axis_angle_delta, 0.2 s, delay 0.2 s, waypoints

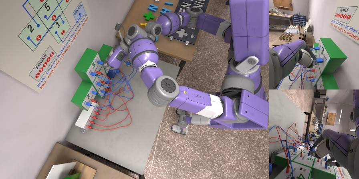R 575 59 299, 70 49 -52, -56 83 2, 2, tips 15 34 124, 17 59 126, 7 45 63, -10 43 56. L 670 148 381, 66 7 -75, 10 -99 -1, 0, tips 13 -40 124, 16 -55 126, 6 -44 68, -10 -41 60. Base. Camera 376 478 1094, 13 -33 -93, -93 -36 -1

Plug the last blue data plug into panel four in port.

right position: 0.0 0.0 -0.1; rotation: 0.28 0.95 0.11 0.2; gripper: 0.0; thumb: 0.2 1.7 -0.6; index: 0.2 -1.8 -0.7; middle: 0.0 0.0 0.0; ring: 0.0 0.0 0.0
left position: 0.6 -0.2 -0.1; rotation: -0.28 0.91 -0.32 0.5; thumb: 0.4 -2.0 -0.8; index: 0.4 2.3 -1.0; middle: 0.0 0.0 -0.2; ring: 0.0 0.0 0.0
base: 0.0 0.0 0.0
